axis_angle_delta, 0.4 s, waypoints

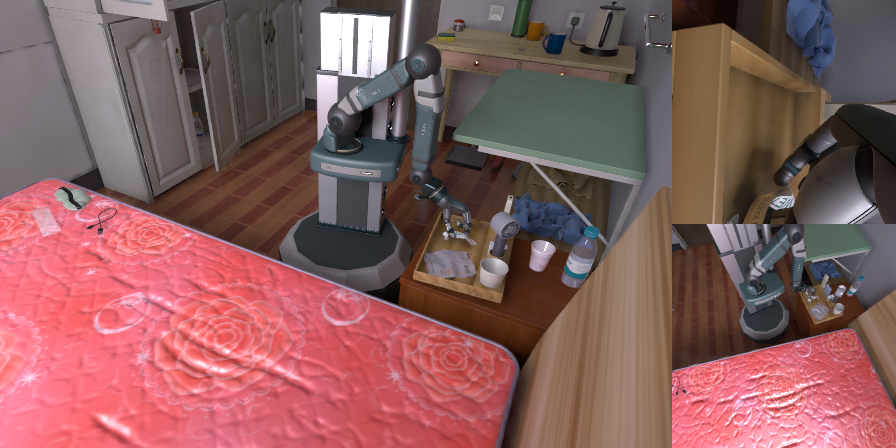R 199 437 25, 58 27 -77, -42 91 0, 13, tips 15 27 124, 15 67 125, 6 43 75. Base. Camera 1474 367 906, -79 -22 -57, -27 96 1

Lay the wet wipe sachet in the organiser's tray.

position: 0.0 0.0 4.0; rotation: 0.19 -0.62 -0.76 0.1; gripper: 2.2; thumb: 0.0 -0.6 0.0; index: 0.0 0.6 0.0; middle: 0.0 0.0 0.0
base: 0.0 0.0 0.0
